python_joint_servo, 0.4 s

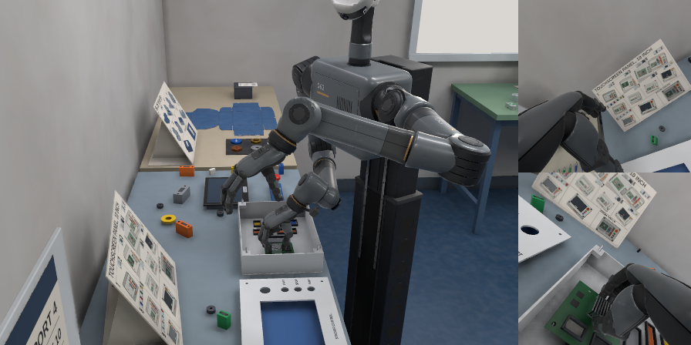R joints -19 10 -63 108 -48 -85 84, 312 -7 45, 1 1 -100, 91 -42 1, 26, tips 17 24 124, 25 66 125, 6 67 124, -14 42 56. L joints 28 83 -16 128 73 -71 36, 540 265 385, -1 0 -100, -97 25 1, 96, tips 17 13 122, 29 -106 123, 6 -107 125, -18 -107 121. Torso joints 761. Base. Camera 1050 1207 928, -45 -80 -41, -87 49 1
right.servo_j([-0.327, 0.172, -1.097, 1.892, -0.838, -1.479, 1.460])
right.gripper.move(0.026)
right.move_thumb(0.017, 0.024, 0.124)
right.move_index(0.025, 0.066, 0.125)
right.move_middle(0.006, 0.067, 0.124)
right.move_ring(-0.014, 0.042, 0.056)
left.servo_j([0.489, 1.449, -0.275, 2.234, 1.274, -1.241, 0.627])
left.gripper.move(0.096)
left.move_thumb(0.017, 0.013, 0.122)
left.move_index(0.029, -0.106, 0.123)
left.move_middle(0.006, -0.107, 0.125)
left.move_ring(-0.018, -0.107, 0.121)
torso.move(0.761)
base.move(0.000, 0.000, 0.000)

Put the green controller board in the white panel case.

right.servo_j([-0.326, 0.173, -1.095, 1.879, -0.838, -1.469, 1.470])
right.gripper.move(0.011)
right.move_thumb(0.018, 0.034, 0.122)
right.move_index(0.025, 0.059, 0.123)
right.move_middle(0.006, 0.063, 0.123)
right.move_ring(-0.013, 0.042, 0.057)
left.servo_j([0.488, 1.449, -0.274, 2.234, 1.274, -1.241, 0.627])
